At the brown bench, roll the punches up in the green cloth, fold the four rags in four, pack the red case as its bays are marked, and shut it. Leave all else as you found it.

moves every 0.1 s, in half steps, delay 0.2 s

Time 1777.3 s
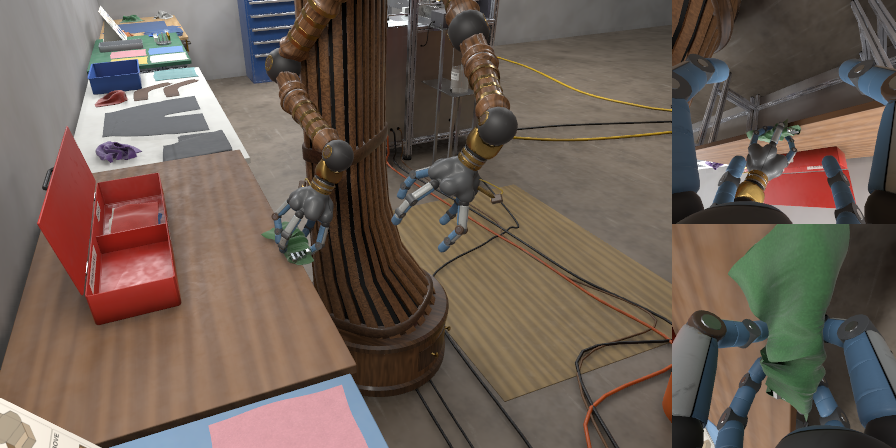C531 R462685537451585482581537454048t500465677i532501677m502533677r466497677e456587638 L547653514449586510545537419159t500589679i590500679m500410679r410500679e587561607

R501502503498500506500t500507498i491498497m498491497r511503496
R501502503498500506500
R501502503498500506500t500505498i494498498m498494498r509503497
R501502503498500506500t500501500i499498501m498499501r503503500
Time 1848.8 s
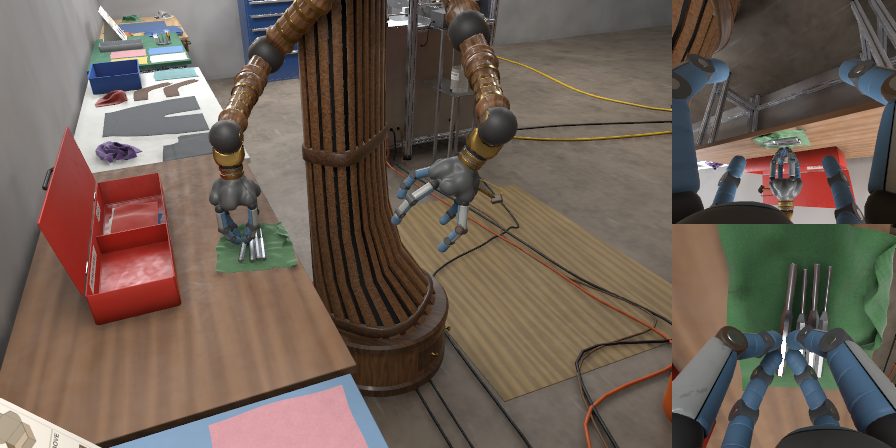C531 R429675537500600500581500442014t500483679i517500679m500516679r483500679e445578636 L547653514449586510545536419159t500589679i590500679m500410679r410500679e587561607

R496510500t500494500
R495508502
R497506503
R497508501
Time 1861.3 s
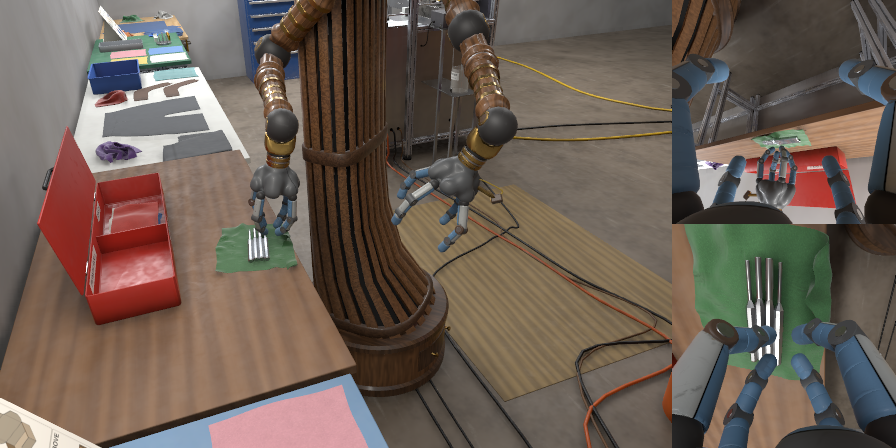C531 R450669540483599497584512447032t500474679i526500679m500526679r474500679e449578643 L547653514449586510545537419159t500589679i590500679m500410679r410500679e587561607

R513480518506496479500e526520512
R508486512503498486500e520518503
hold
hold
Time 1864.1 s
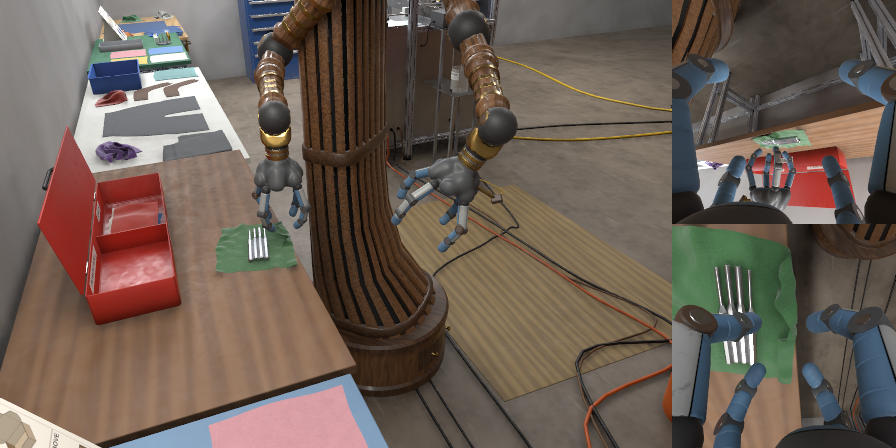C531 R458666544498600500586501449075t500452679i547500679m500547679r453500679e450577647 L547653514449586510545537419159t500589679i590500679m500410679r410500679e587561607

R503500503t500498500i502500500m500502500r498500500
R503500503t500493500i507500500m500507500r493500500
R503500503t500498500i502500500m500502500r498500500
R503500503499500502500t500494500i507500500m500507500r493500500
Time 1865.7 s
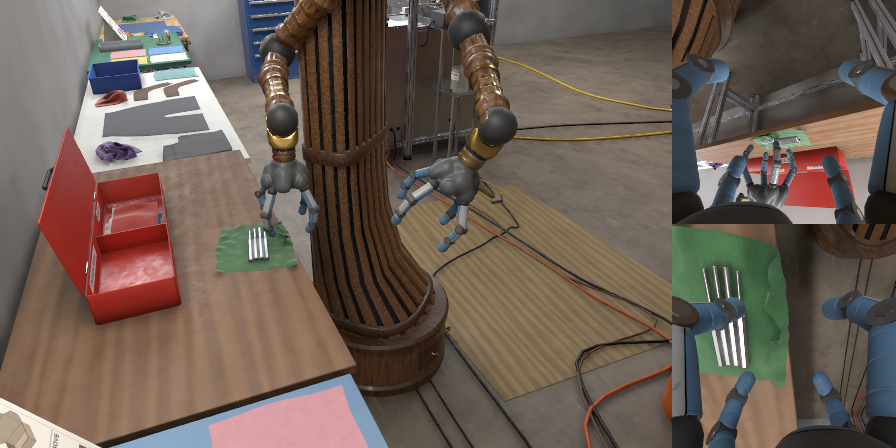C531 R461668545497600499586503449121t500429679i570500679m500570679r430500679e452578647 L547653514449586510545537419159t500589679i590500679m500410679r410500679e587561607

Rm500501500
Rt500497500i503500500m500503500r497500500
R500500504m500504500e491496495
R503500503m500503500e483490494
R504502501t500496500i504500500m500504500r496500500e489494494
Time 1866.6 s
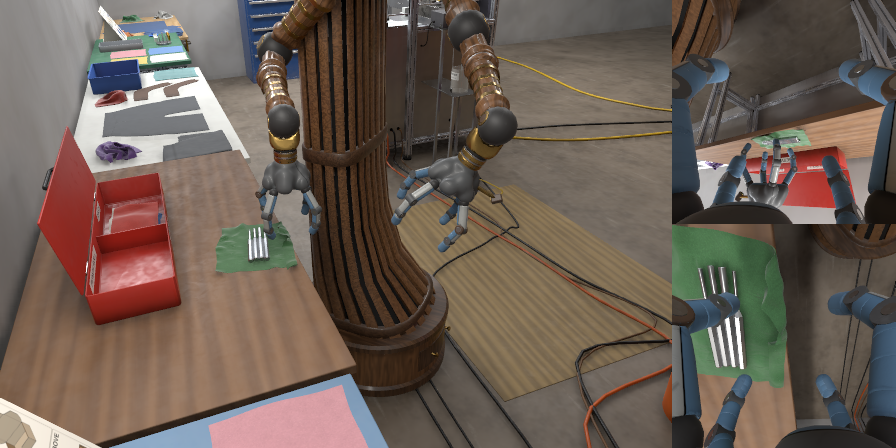C531 R462669545497600499586503449134t500423679i577500679m500577679r423500679e450577646 L547653514449586510545536419159t500589679i590500679m500410679r410500679e587561607

R506506502t500498500i503500500m500503500r497500500
R504506501t500494500i506500500m500506500r494500500
R504506501t500498500i502500500m500502500r498500500
R504506501t500494500i506500500m500506500r494500500
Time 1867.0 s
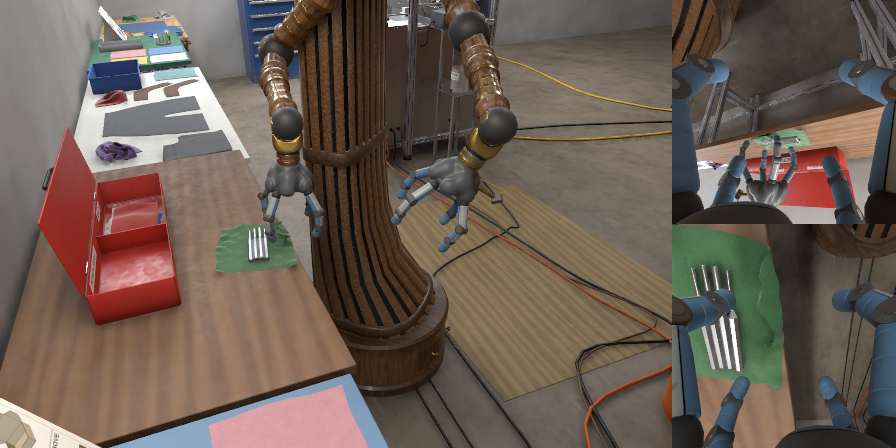C531 R463671545496600499585503448143t500419679i582500679m500582679r418500679e451578646 L548653514449586510545537419159t500589679i590500679m500410679r410500679e587561607

R506506502t500499500i502500500m500502500r498500500
R506506502t500494500i507500500m500507500r493500500
R504506501t500498500i502500500m500502500r498500500
R504506501t500493499i507500499m500507499r494500499
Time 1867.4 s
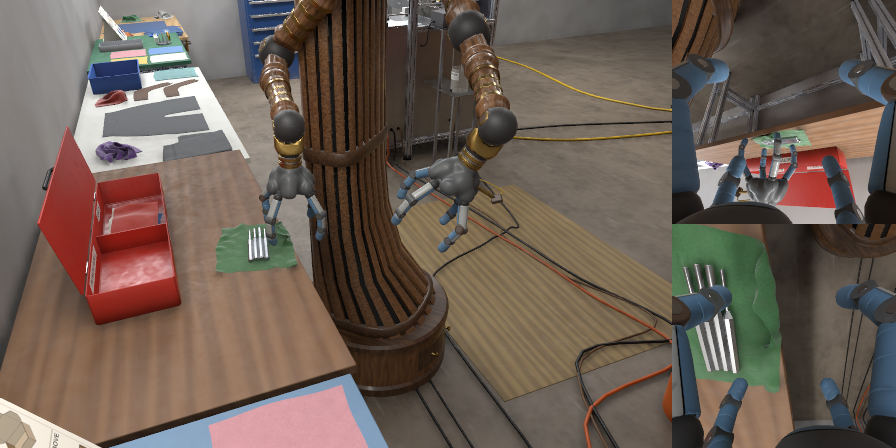C531 R464673544496600499585503448153t500414679i586500679m500586679r414500679e451579646 L547653514449586510545537419159t500589679i590500679m500410679r410500679e587561607

R506506500t500498499i502500499m500502499r498500499
R506506500499502502500t500494500i507500500m500507500r493500500
R504506501t500499500i501500500m500501500r499500500
R504506501t500495500i505500500m500505500r494500500
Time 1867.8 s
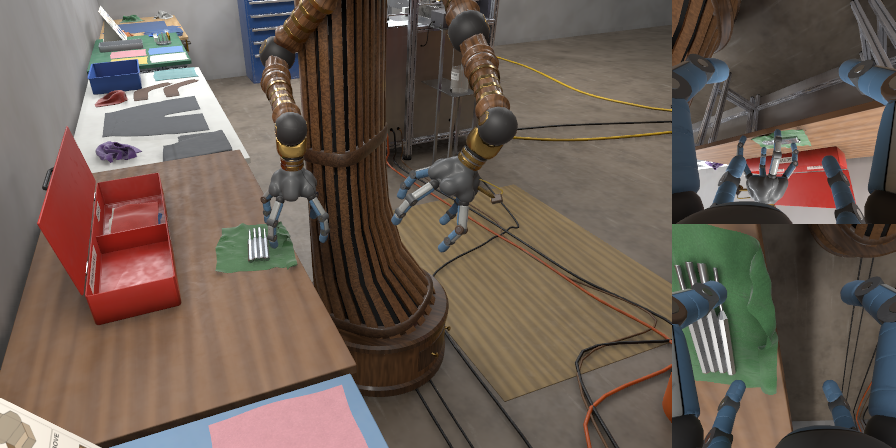C531 R465674544496600499585503448164t500408679i592500679m500592679r409500679e452579645 L547653514449586510545537419159t500589679i590500679m500410679r410500679e587561607

R504506501t500499500i501500500m500501500r499500500
R506506502t500493500i507500500m500507500r493500500
R506506502t500499500i501500500m500501500r499500500
R504506501t500494500i506500500m500506500r494500500
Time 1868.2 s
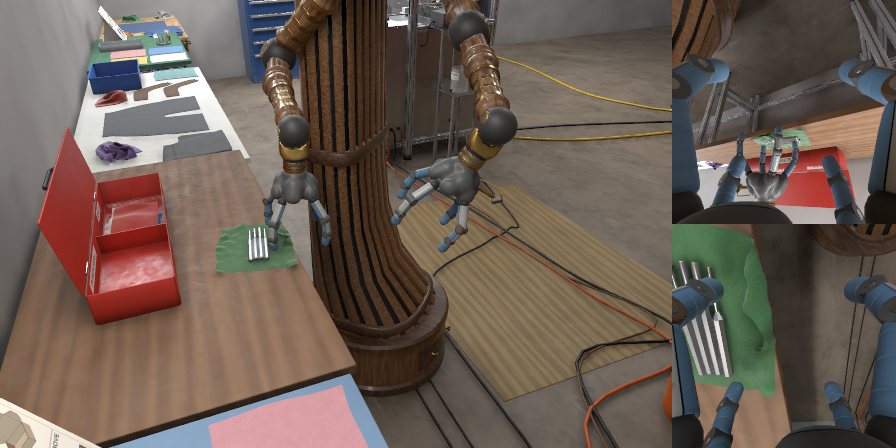C531 R466676544495600499585504447172t500404679i596500679m500596679r404500679e453580645 L547653514449586510545537419159t500589679i590500679m500410679r410500679e587561607

R504506501t500499500i501500500m500501500r499500500
R506506502t500494500i507500500m500507500r493500500
R506506502500502500500t500494500i507500500m500507500r493500500
R501508503t500494500
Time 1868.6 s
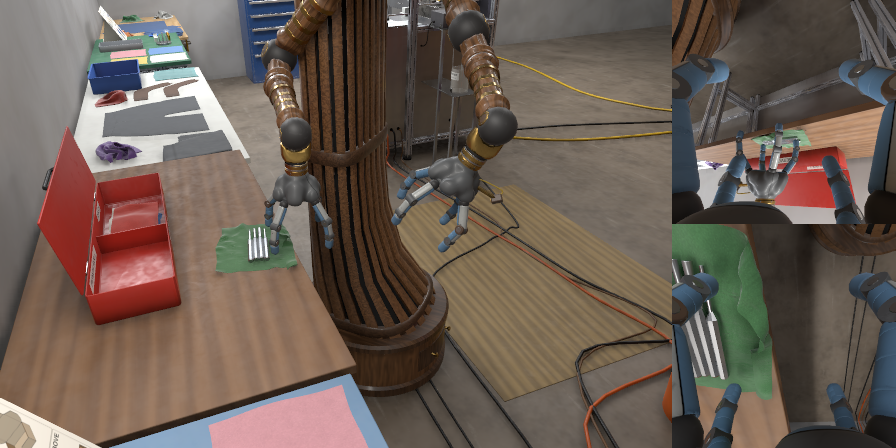C531 R468678544495600499585504447183t500399679i601500679m500601679r399500679e453581644 L547653514449586510545537419159t500589679i590500679m500410679r410500679e587561607

R499512502r498500500
R499514502
R499512502
R499512502
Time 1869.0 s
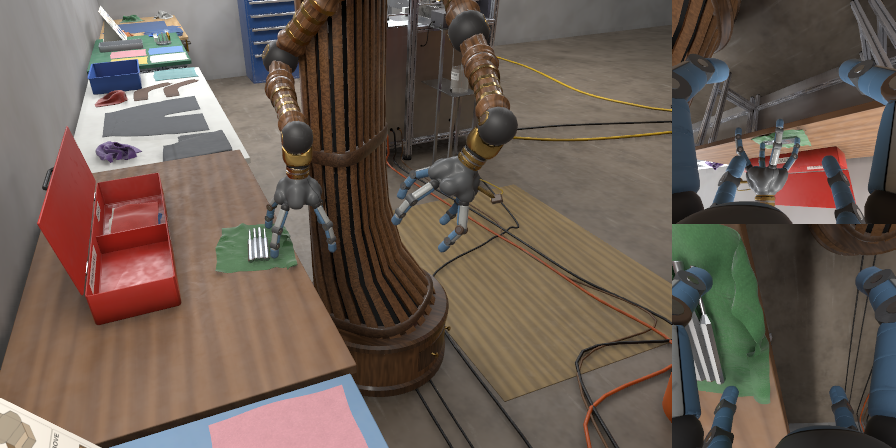C531 R468680544495600499584504447195t500392679i608500679m500608679r392500679e454582643 L548653514449586510545537419159t500589679i590500679m500410679r410500679e587561607

R499512502
R499508502
hold
hold
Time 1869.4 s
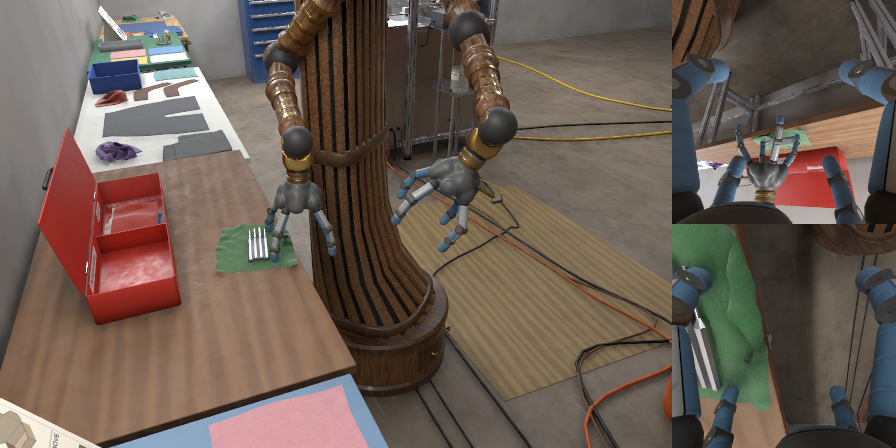C531 R468683544495600499584504447195t500392679i608500679m500608679r392500679e454583643 L547653514449586510545537419159t500589679i590500679m500410679r410500679e587561607

R504500508500496500500
R507500509500494500500
R507498509498494499500
R507498509498494499500
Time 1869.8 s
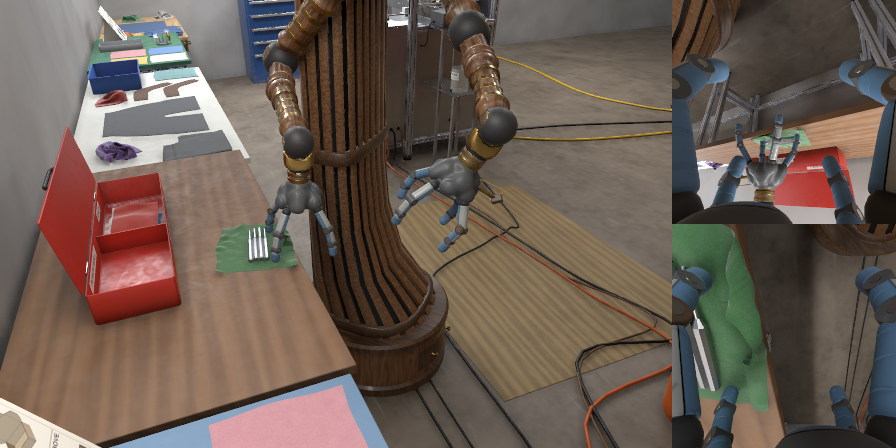C531 R469683544494600499585504448195t500392679i608500679m500608679r392500679e454583643 L547653514449586510545537419159t500589679i590500679m500410679r410500679e587561607

R507498511501494498500t500501500
R507500511501494498500
R507500509500494500500
R507498509500494500500
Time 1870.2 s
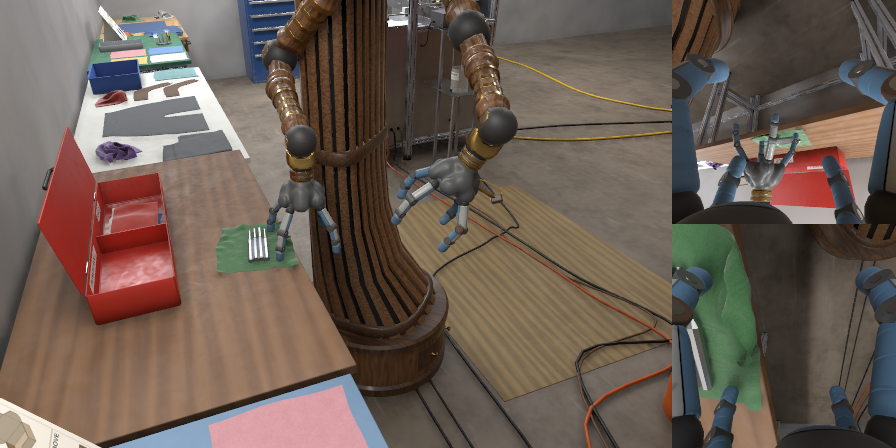C531 R470683546495600499588504452195t500392679i608500679m500608679r392500679e453581644 L548653514449586510545537419159t500589679i590500679m500410679r410500679e587561607

R507498509500494500500
R505500510500494500500
R505500510500494500500
R507498509501494498500
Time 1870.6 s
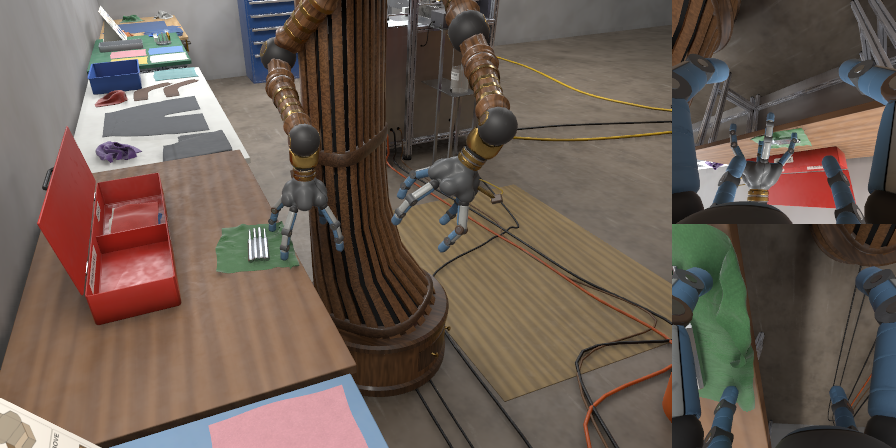C531 R472683547495600498590504456195t500393679i608500679m500608679r392500679e452580645 L547653514449586510545537419159t500589679i590500679m500410679r410500679e587561607

R507498509501494498500
R507500511500494500500
R507500511498494499500
R507498509498494499500
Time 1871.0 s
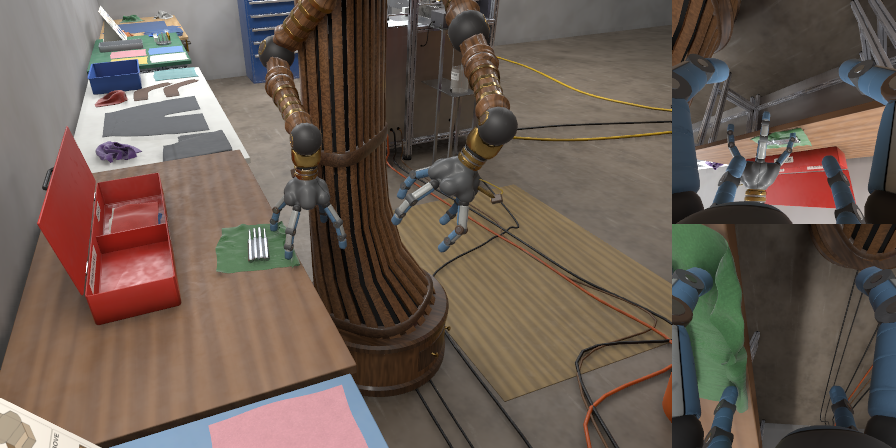C531 R473683549495600498592504460195t500393679i608500679m500608679r392500679e451579645 L547653514449586510545537419159t500589679i590500679m500410679r410500679e587561607

R504498506500496500500
hold
R499500502
hold
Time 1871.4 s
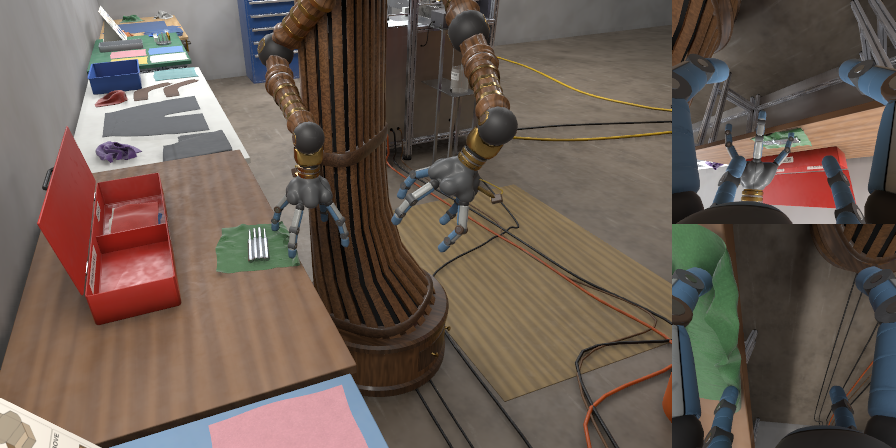C531 R475683550495600498593504464195t500393679i608500679m500608679r392500679e450577646 L548653514449586510545537419159t500589679i590500679m500410679r410500679e587561607

hold
R507498505
R512498507
R516498508
R514496507
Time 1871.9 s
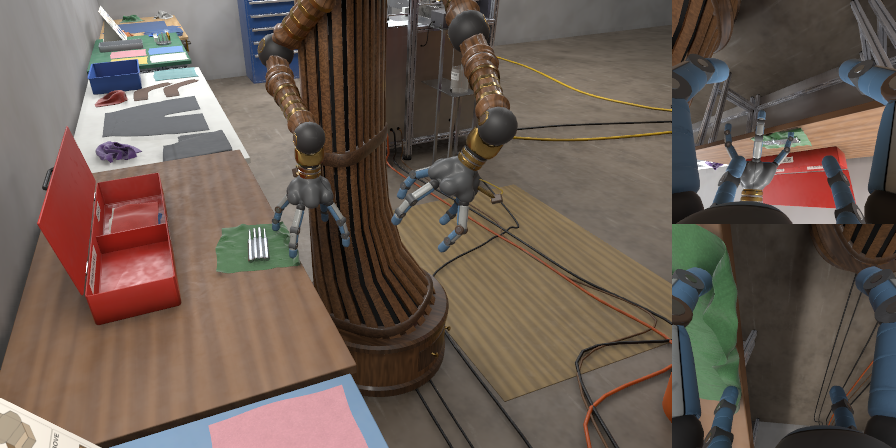C531 R476683550495600498593504464195t500393679i608500679m500608679r392500679e451578646 L547653514449586510545537419159t500589679i590500679m500410679r410500679e587561607

R516496508
R518498509
R518498509
R518498509e488496491
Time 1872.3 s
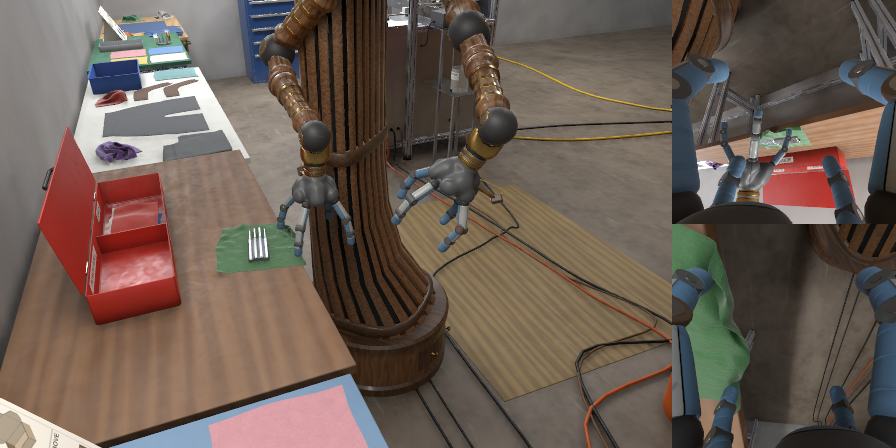C531 R479682551495600498593504463195t500393679i608500679m500608679r392500679e451578647 L548653514449586510545537419159t500589679i590500679m500410679r410500679e587561607

R518502509
R518506509
R518506509
R517504511
